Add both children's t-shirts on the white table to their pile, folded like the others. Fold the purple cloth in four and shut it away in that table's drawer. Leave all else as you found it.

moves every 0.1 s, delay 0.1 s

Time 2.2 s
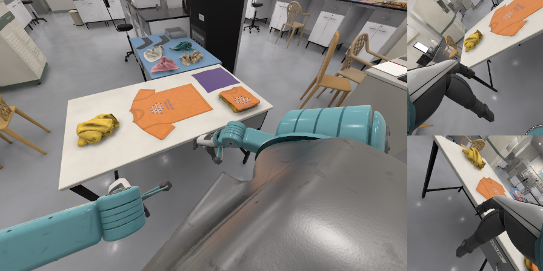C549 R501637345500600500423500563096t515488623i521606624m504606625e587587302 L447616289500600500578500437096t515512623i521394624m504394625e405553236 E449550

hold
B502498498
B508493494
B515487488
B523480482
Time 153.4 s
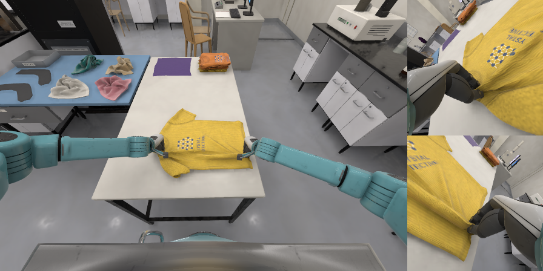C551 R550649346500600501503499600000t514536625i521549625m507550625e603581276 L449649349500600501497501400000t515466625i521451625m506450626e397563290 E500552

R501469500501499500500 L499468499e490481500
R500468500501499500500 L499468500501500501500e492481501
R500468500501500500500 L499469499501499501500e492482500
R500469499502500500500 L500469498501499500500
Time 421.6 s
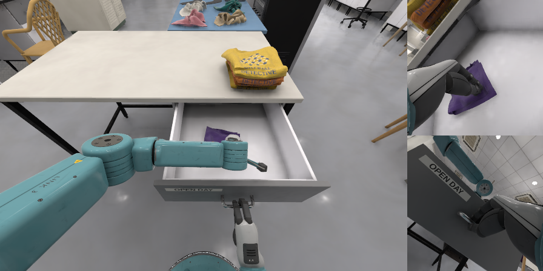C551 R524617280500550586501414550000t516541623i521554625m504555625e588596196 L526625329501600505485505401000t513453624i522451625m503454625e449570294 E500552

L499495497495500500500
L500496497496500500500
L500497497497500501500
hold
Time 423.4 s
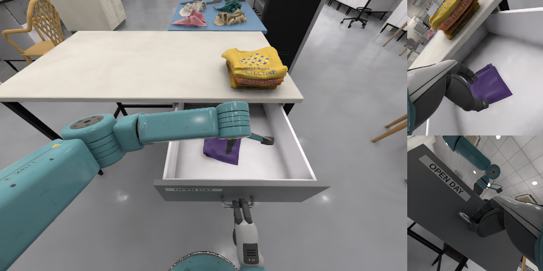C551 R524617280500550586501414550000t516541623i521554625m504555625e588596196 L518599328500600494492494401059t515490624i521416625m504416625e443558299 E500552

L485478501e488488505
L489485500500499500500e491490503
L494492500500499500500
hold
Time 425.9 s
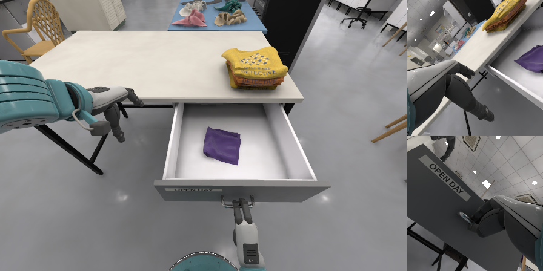C551 R524617280500550586501414550000t516541623i521554625m504555625e589596196 L449571324503599517482517403096t515512623i521395624m504394625e375542267 E500552

hold
L500500500
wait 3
R501498501
R501498507
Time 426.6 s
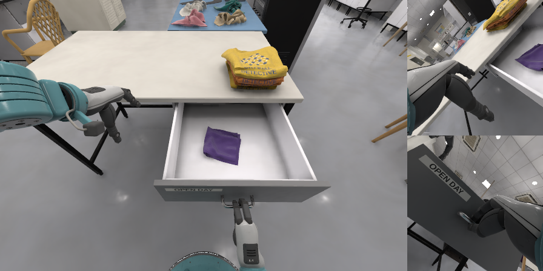C551 R524617280500550586501414550000t516541623i521554625m504555625e588596196 L448571324503599517482517403096t515512623i521395624m504394625e374542266 E500552

R501498516
R500497524
R501496529501500500500i498482491
R501494532m500497499
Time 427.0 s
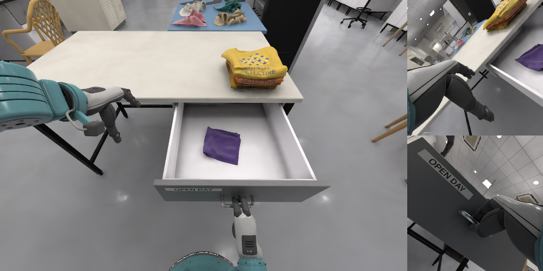C551 R524618287500551586500414551000t514541623i521548623m504547620e587599200 L447570324503599517482517403096t515512623i521395624m504394625e374542266 E500552

R501495534t505529485
R501495534i498483491
R501495534
R501494534t506530485
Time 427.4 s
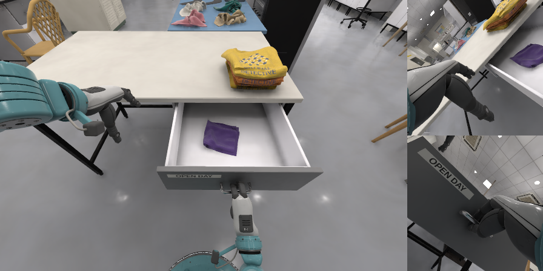C551 R524618297500550587500413550000t514541623i521547623m504546621e585601205 L448570324503599517482517403096t515512623i521395624m504394625e374542266 E500552

R501494534
R501494534
R501494534
R501494534
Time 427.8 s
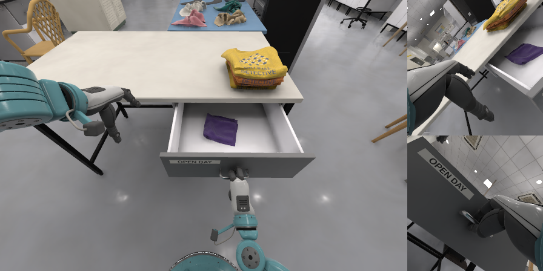C551 R524618309500550587500413550000t513541623i521547624m504546621e583604212 L448571324503599517482517403096t515512623i521395624m504394625e374542266 E500552

R501494533
R501494533
R501494533
R501494534
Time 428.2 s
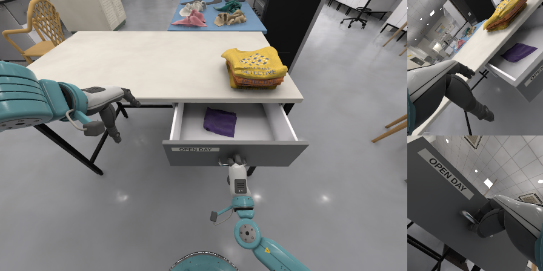C551 R524618320500550587500413550000t513541623i521547624m504546621e580606219 L448571324503599517482517403096t515512623i521395624m504394625e374542266 E500552

R501494534
R501494534
R501494534
R501494533
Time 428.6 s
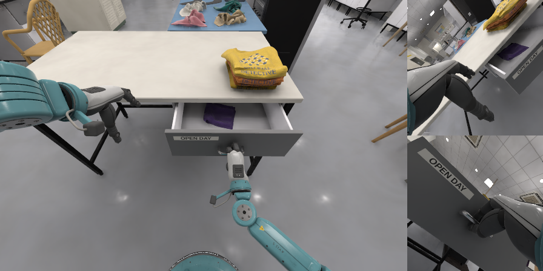C551 R524618332500550587500413550000t513541623i521547624m504546621e577607227 L448571324503599517482517403096t515512623i521395624m504394625e374542266 E500552

R501494533
R501494533
R501494534500501499500
R500494534
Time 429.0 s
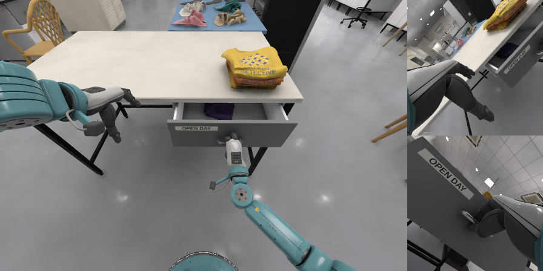C551 R524618344500550587500413550000t513541623i521546623m504546621e574608236 L448571324503599517482517403096t515512623i521395624m504394625e374542266 E500552

R501494529i498483491
R501494523
R500494515
hold
